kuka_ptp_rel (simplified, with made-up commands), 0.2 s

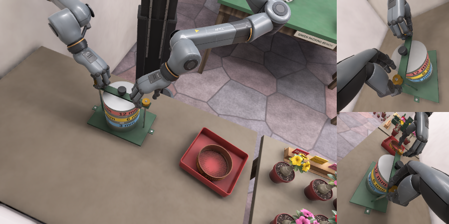R joints -5 57 -14 130 65 -63 -21, 436 -216 998, 0 -1 -100, 54 84 -1, 16, tips 15 28 124, 24 55 123, 6 66 125, -13 56 121. L joints 59 45 -72 107 70 -46 -1, 517 -42 1018, 0 -1 -100, -28 96 -1, 46, tips 17 -16 124, 26 -78 125, 6 -78 125, -15 -78 121. Torso joints 800. Base. Camera 1005 -62 1639, -56 13 -82, 2 99 14

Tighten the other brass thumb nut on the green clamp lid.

R: PTP_REL {A1 -0.04, A2 0.01, A3 0.05, A4 -0.02, A5 0.06, A6 0.02, A7 -0.06}
R: GRIP(17.4)
R: SET_thumb({thumb_x -3.1, thumb_y -8.3, thumb_z 1.1})
R: SET_index({index_x 0.0, index_y 2.1, index_z -0.1})
R: SET_middle({middle_x 0.0, middle_y 5.0, middle_z 1.0})
R: SET_ring({ring_x 0.3, ring_y 2.1, ring_z 0.0})
L: PTP_REL {A1 0.02, A2 -0.05, A3 -0.01, A4 -0.02, A5 -0.03, A6 -0.02, A7 0.04}
L: GRIP(45.7)
